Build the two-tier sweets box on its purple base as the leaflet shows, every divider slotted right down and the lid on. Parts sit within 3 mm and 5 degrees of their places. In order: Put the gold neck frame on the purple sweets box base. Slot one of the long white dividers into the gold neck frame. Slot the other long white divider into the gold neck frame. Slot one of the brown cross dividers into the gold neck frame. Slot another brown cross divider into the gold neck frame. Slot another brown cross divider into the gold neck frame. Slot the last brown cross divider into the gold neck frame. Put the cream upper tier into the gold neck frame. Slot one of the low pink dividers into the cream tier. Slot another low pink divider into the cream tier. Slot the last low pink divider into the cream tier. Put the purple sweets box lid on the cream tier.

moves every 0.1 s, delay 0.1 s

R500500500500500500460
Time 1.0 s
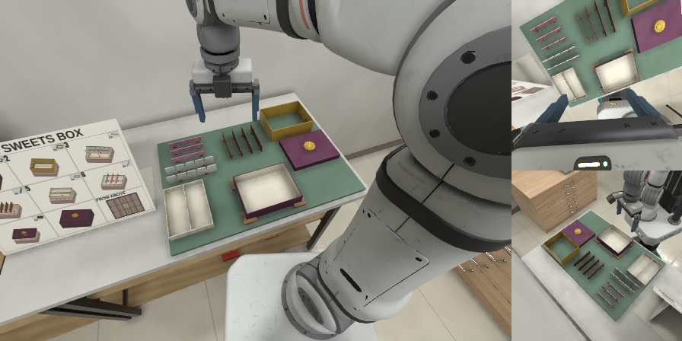C554 R485587349501600500600499503110e533513271

R502501505500502500460
R506504513500505500460
R512509527500511500460
R519515541500516500460
R524522552500520500460
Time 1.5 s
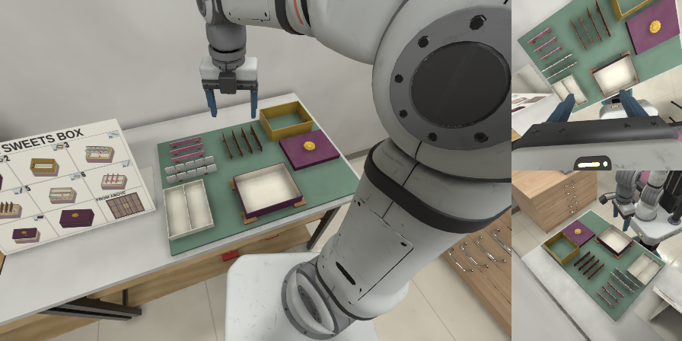C554 R490590360501600499599499488075e530514278

R526528557500522500460
R527534558501523500460
R527538558501523500460
R527540557501523500467
R527540558501523499500
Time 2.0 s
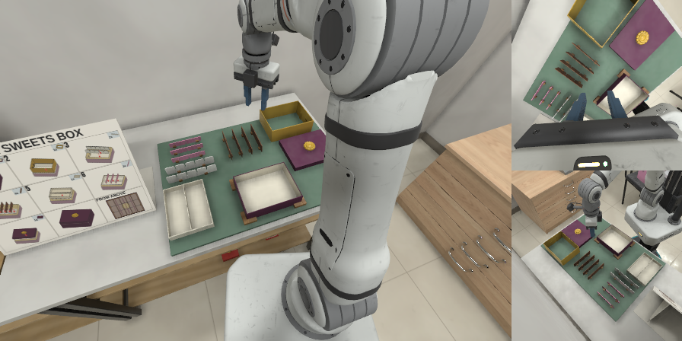C554 R504608390500600499586499449030e526521304

R527540558501523499500
R526541558501523500500
R526539558501523500500
R527535558501523500500
R526529557501522500500
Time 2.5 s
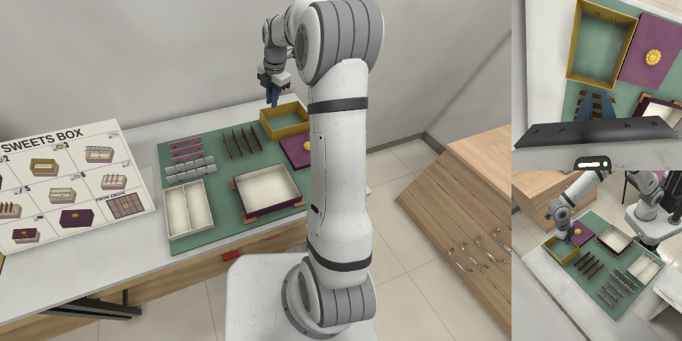C554 R518629420500600499557499418015e528540333

R525524554501521500500
R520517544501518500500
R514510531501512500500
R507504517502507500500
hold
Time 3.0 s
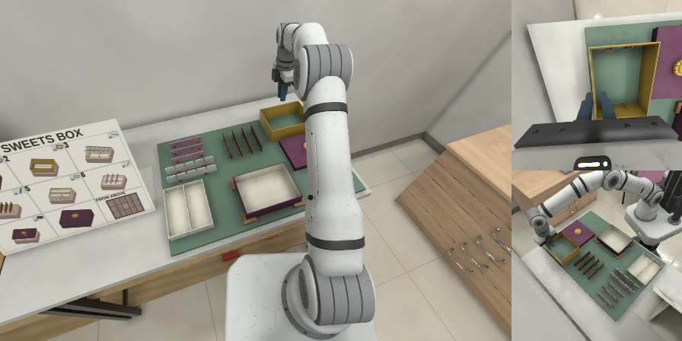C554 R527637440500600499533499406015e532559349

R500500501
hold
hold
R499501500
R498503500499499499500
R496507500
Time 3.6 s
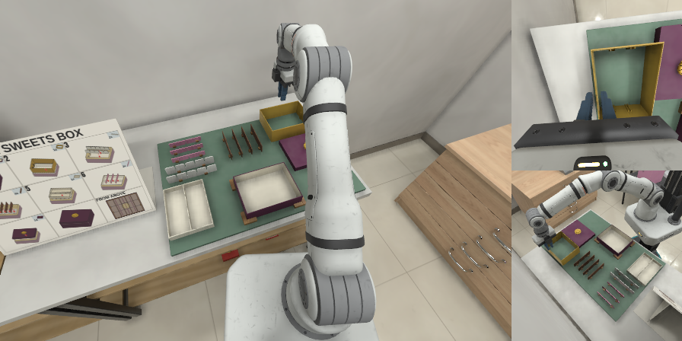C554 R527638441500600500533500406015e532559350

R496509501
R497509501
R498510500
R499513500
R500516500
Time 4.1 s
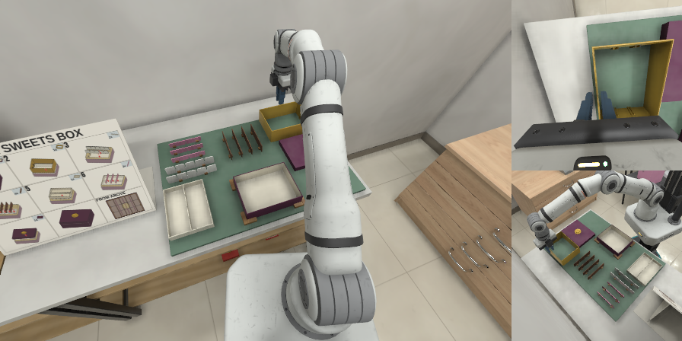C554 R525643441501600499533499406015e531562351

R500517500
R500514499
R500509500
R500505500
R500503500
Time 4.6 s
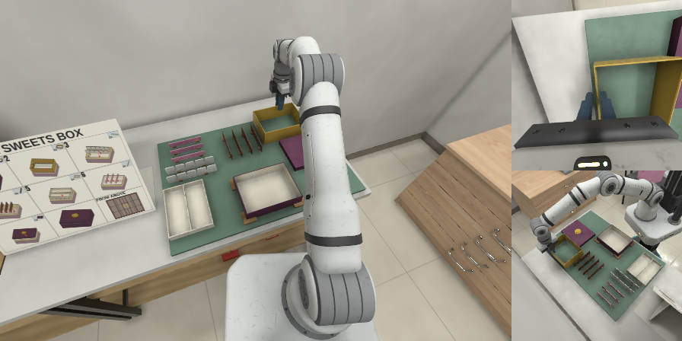C554 R525650441501600499533499406015e531563352

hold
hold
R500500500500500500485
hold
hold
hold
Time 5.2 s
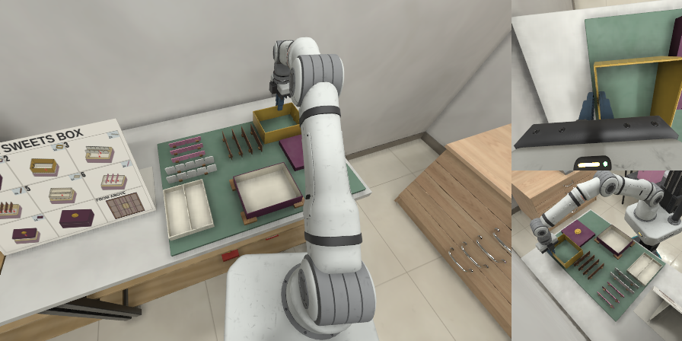C554 R525650441501600499533499406005e531564352

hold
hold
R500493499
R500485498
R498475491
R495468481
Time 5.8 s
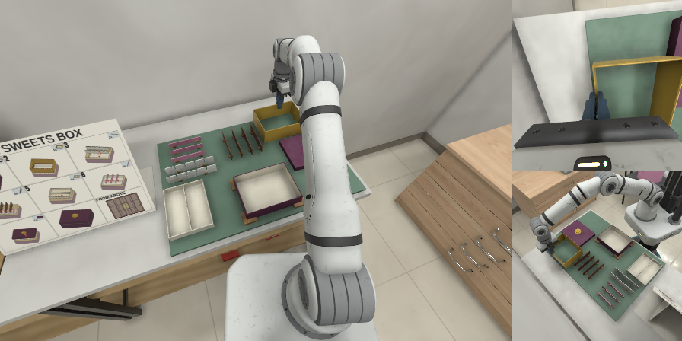C554 R525646440501600500533499406002e531560350

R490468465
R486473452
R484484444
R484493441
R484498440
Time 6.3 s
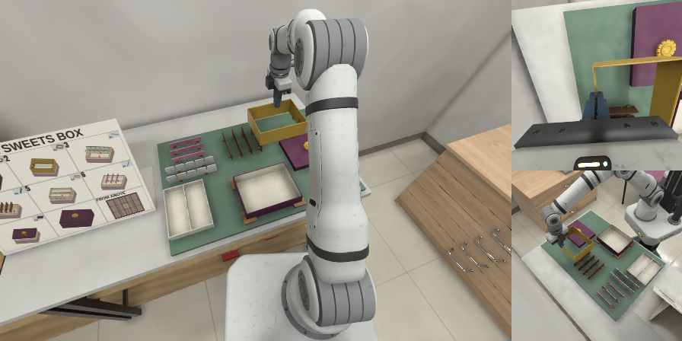C554 R519634418501600500533500406002e528537330

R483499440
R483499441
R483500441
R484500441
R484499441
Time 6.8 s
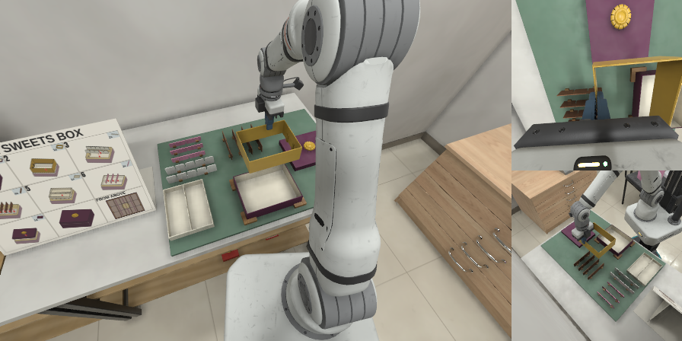C554 R510634386501600500533500406002e526523308

R484499443
R485500447
R488500460
R493499474
R497499489499500501500
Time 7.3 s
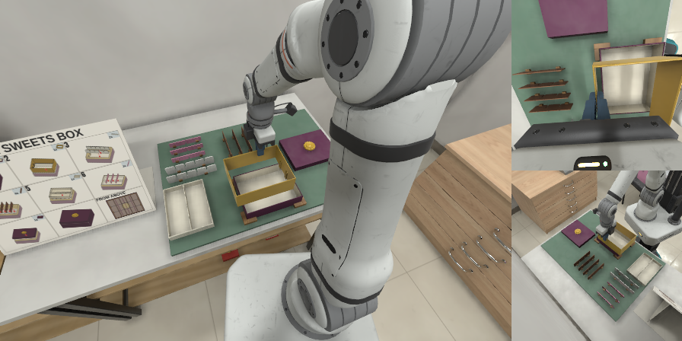C554 R503634360501600500533500406002e527517291

R499500497
hold
hold
R508500502
R516500505
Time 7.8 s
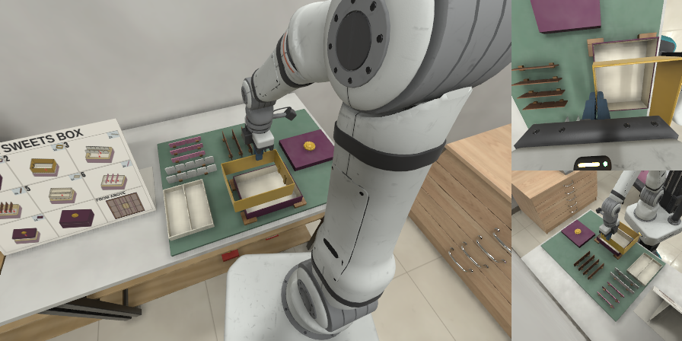C554 R503634359500600500533499406002e528517291

R520501506
R518501505
R511501503
R504500501
hold
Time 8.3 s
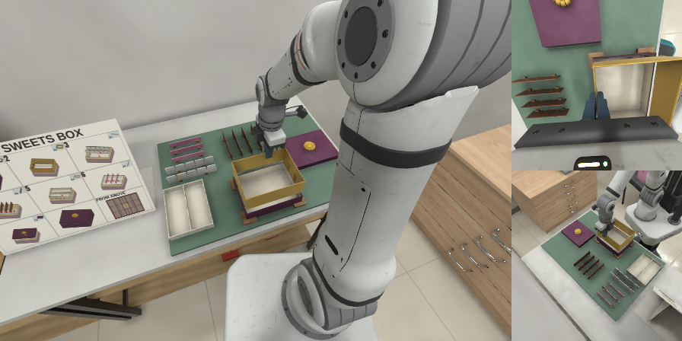C554 R511634361500600499533500406002e529517292

hold
R500503499
R500507499
R500509500
R500509500
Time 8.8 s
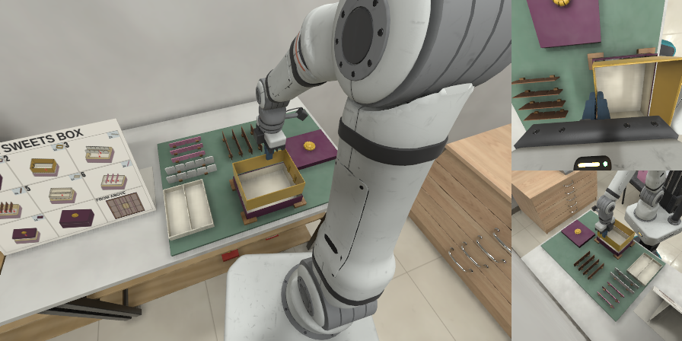C554 R511637361500600499533499406002e529517293

R500510500
R500510500
R500512500
R500515500
R500516499
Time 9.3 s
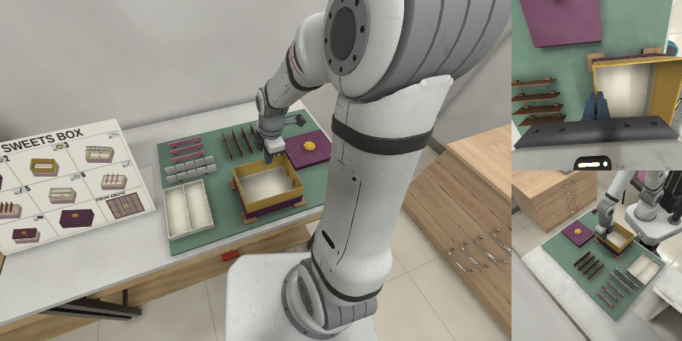C554 R511643361500600500533500406002e528519298

R501516499
R500513500
R500510500
hold
hold
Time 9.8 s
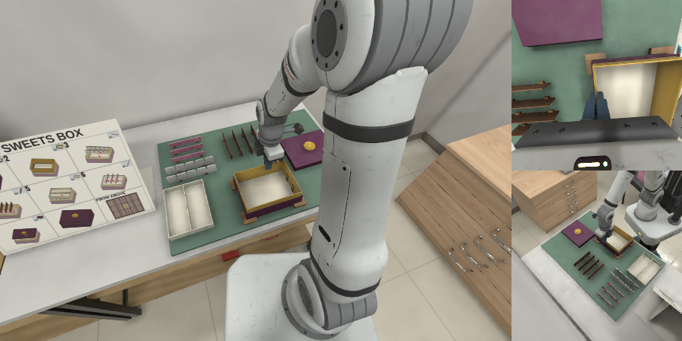C554 R511649361500600499533499406002e527520302

R501501500500500500513
hold
hold
R500501500
hold
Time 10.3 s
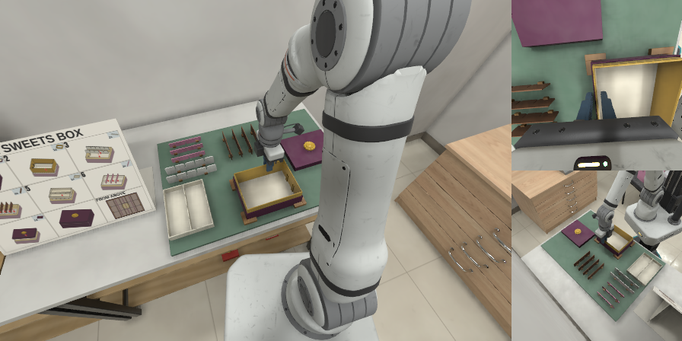C554 R511650361500600499534499406015e526520302

hold
hold
R500494500
R499488499
R497482499
R491480500
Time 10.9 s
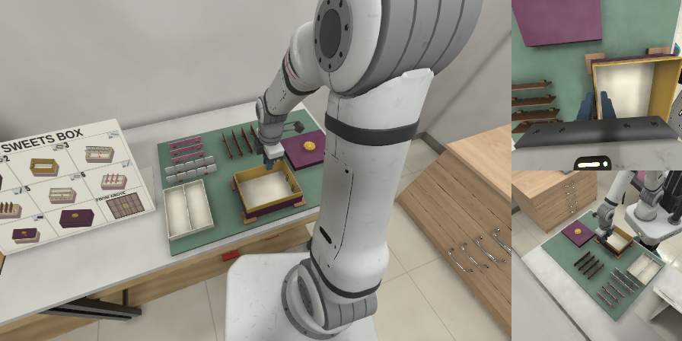C554 R511646360500600500534499406015e527520300

R476485500
R461493499
R449499499
R442502498
R439504498
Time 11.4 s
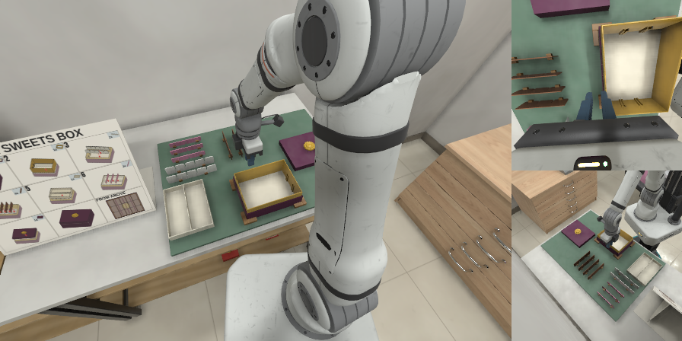C554 R489642360501600500534499406015e519520299

R439506498
R440507498500500501500
R440507498
R441507499
R446506499
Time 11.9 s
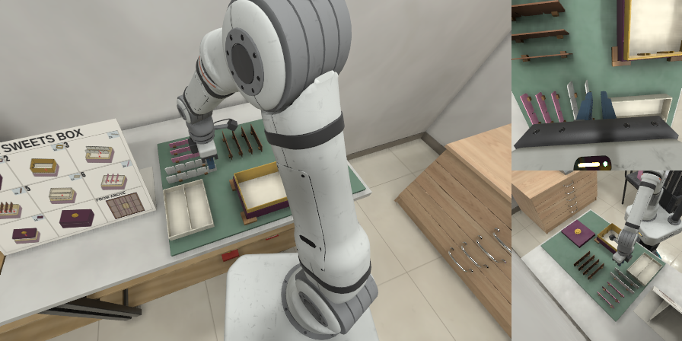C554 R458645359501600500533500406015e503527305

R459504499
R474502499
R488501500
R496500500
hold
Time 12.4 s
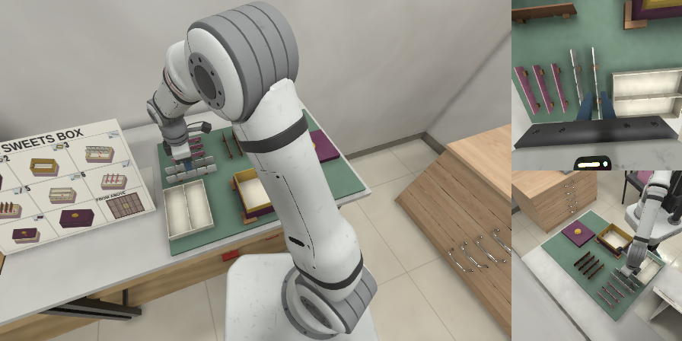C554 R445646359501600500534500406015e496531306

hold
R501506500
R502512500
R501517500
R500518500
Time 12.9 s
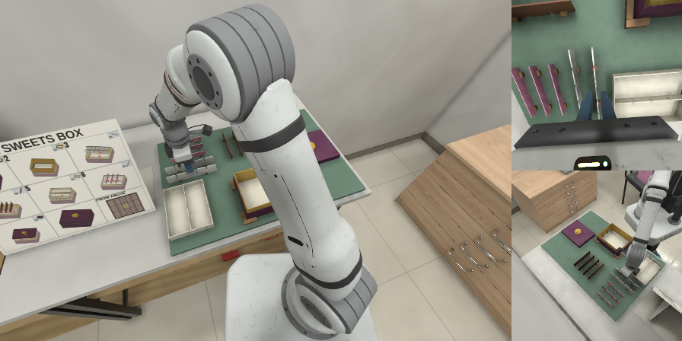C554 R445651359500600500534500406015e495532308

R500517500
R501514500
R501509500
R500504500
hold
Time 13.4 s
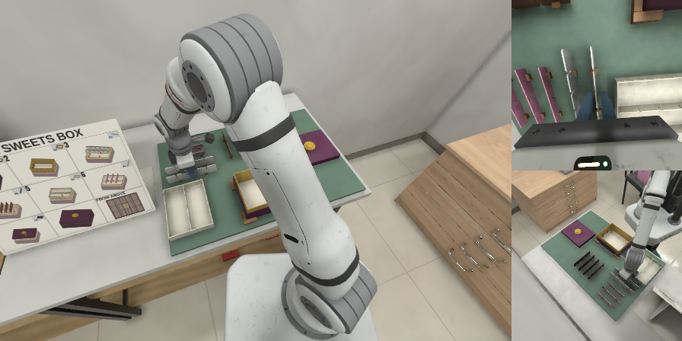C554 R445657359500600500534500406015e493535310

hold
R500500500500500501485
hold
R500500500500500500500
hold
hold
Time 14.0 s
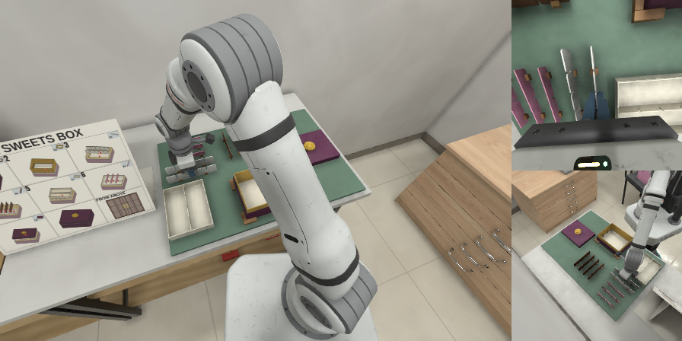C554 R445657359500600500534500406001e493535310

hold
R501493500
R502485499
R509473497
R519465493
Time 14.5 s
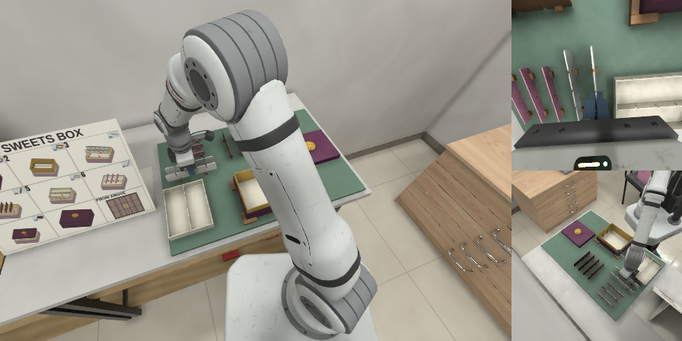C554 R447651359500600500534500406001e496532307

R534463489
R546468484
R553479482
R555490481
R556498482
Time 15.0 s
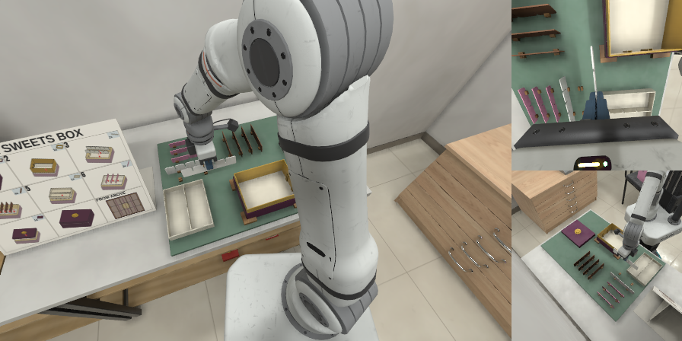C554 R470637351499600500534500406001e515520294

R556500482
R556500482
R555501481
R554501482
R550501484
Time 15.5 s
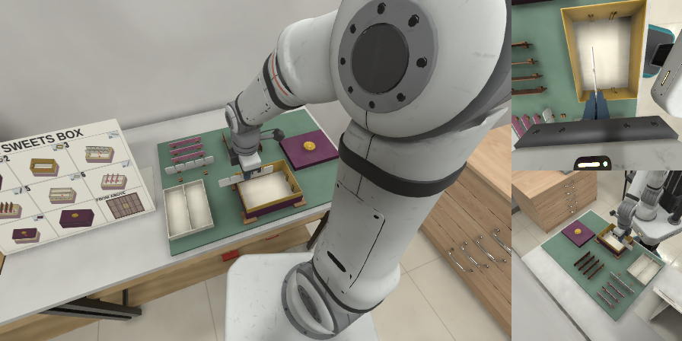C554 R499637341499600500534500406001e529514280

R538500488
R524500492
R511500496
R504500499
R501500501501500499500
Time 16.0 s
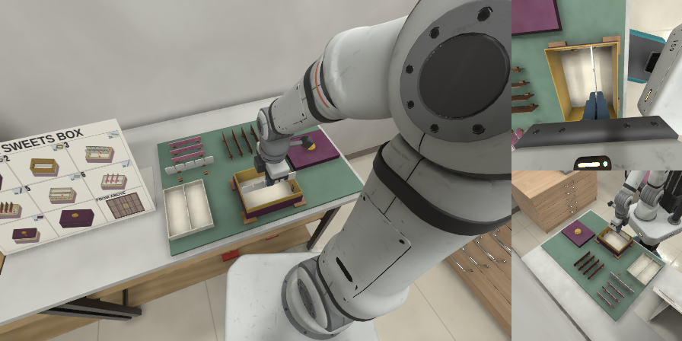C554 R511638337499600500534500406001e533513274

hold
hold
R500503500499500500500
R501507500
R501510500
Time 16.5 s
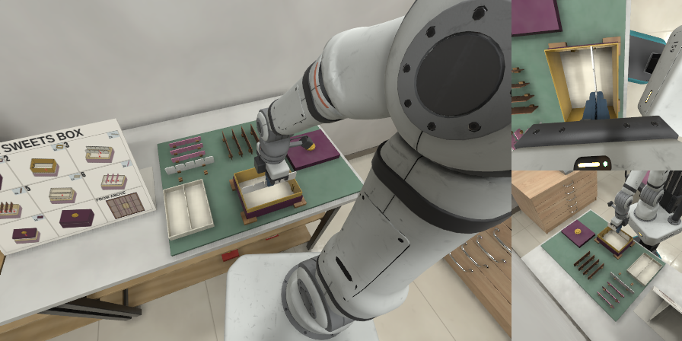C554 R511639337500600500534500406001e533514276

R500511500
R500514500
R500517500
R500517500
R500515500
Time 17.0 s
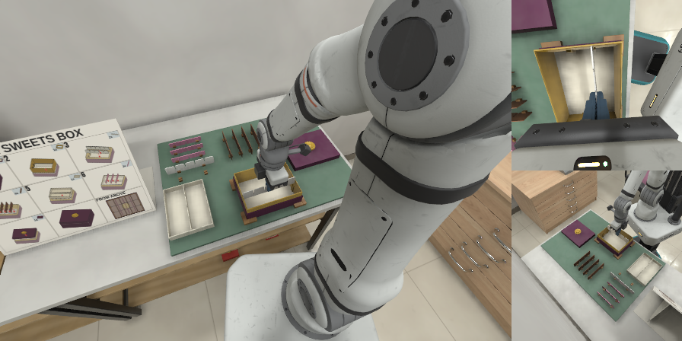C554 R511647337500600500534500406001e530515283

R500515500
R500515500
R500515500
R500514499
R500510500
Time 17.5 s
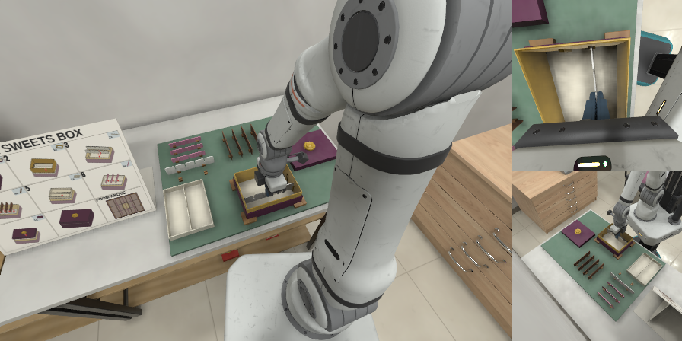C554 R511655337500600500534500406001e527517291

R500507500
hold
hold
R500502500500500499514
hold
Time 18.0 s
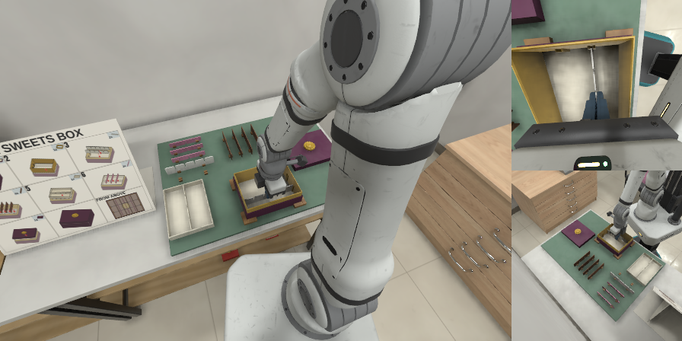C554 R511656337500600500534500406001e527517293

hold
hold
hold
R501499499
hold
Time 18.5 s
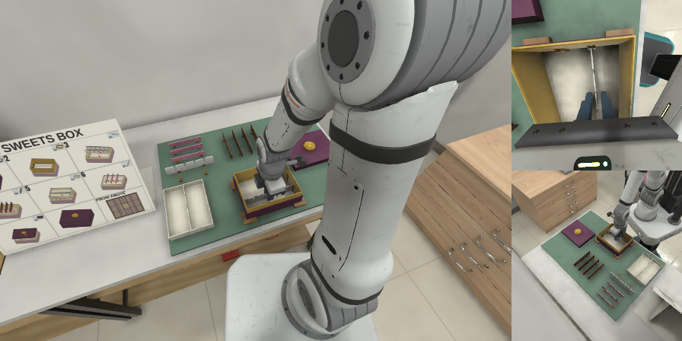C554 R511657337501600500534500406015e527517293

hold
hold
R500491500
R498480501
R489466505
R478458510
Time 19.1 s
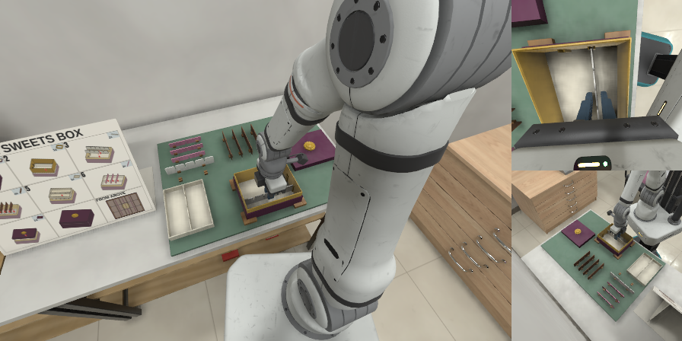C554 R511651337501600500534500406015e529515286

R463464516
R451476522499500501500
R444492526
R442502526
R441508526
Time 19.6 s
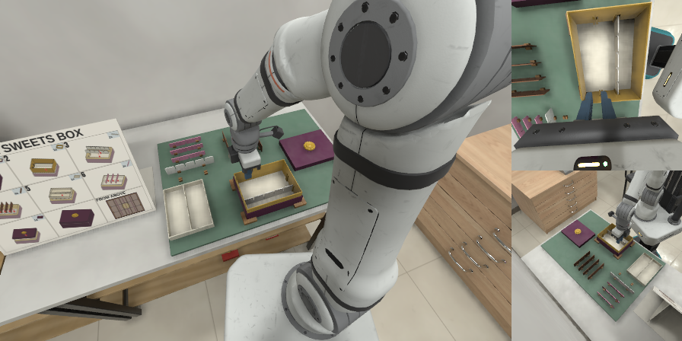C554 R488638348501600499534499406015e521517290

R441511526
R441513527
R442513526
R444511525
R448510524501500501500
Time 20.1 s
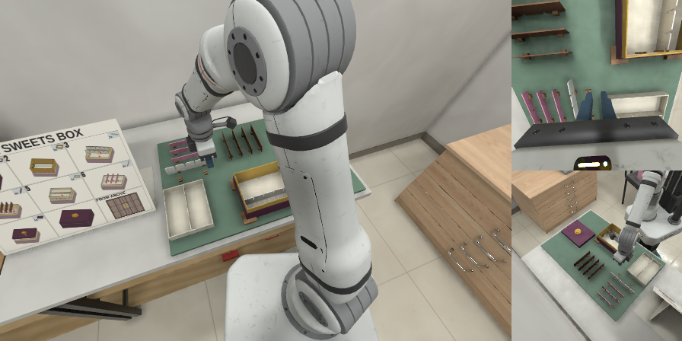C554 R457643362501600499534499406015e502529307

R460508518
R474505512
R488502506
hold
hold
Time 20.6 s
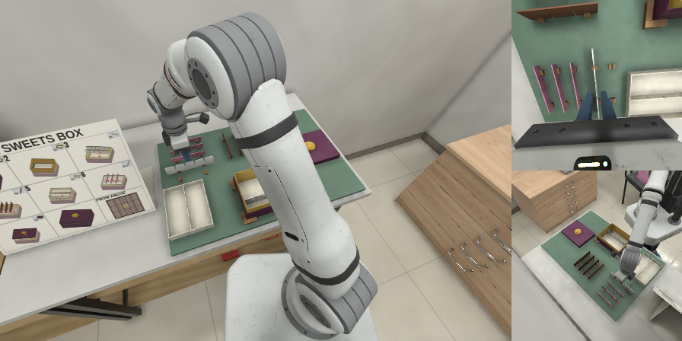C554 R442646369500600500534500406015e494535312

hold
R500506500
R500512500
R500518500
R500519500
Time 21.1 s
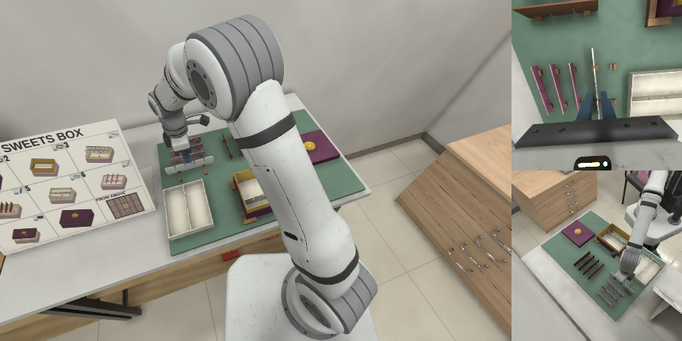C554 R442649369500600500534500406015e493537313

R500517500
R500514500
R500509500
R500505499
hold
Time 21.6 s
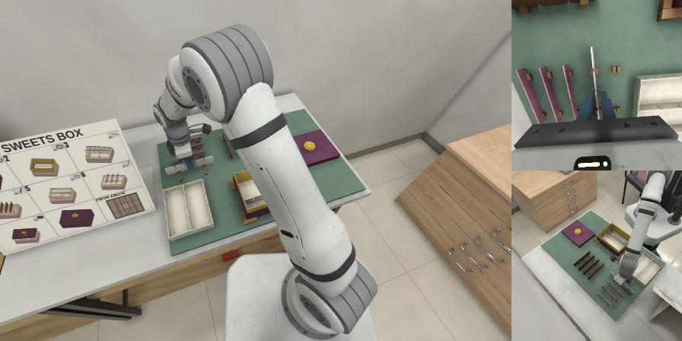C554 R442657369500600500534500406015e491539315

hold
R500500500499500500485
hold
hold
hold
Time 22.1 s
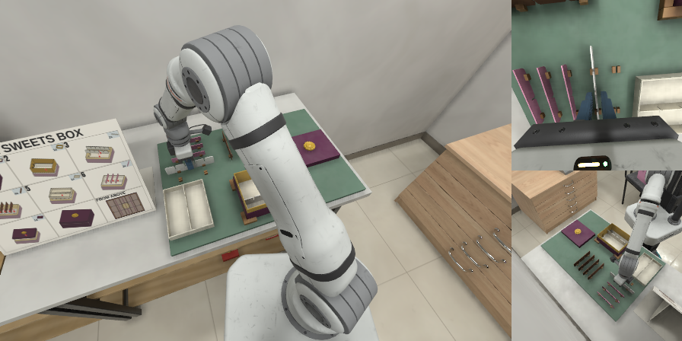C554 R442657368500600499534499406009e491539316

hold
hold
hold
hold
R500493500
R502484500
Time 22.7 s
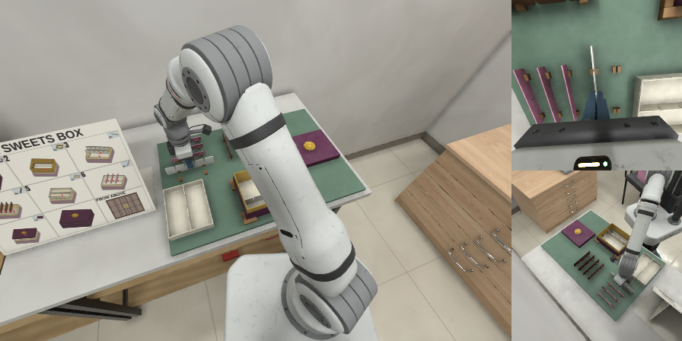C554 R442657368500600499534499406001e491539315

R509473497
R519465494
R533463489
R545467485
R553479483
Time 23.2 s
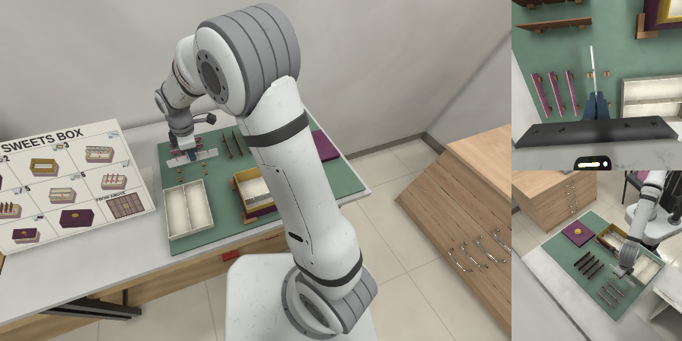C554 R450643366500600499534500406001e499531309

R555490483
R555498482
R555500482
R556501482501500499500
R556501483
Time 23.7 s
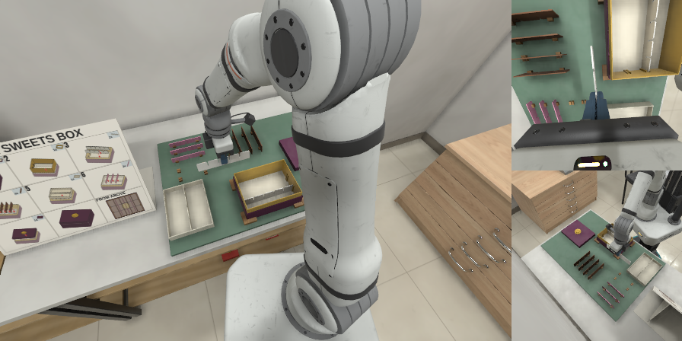C554 R481637356499600500534500406001e520518293

R554500483
R550500484
R537500488
R524501492
R511501497
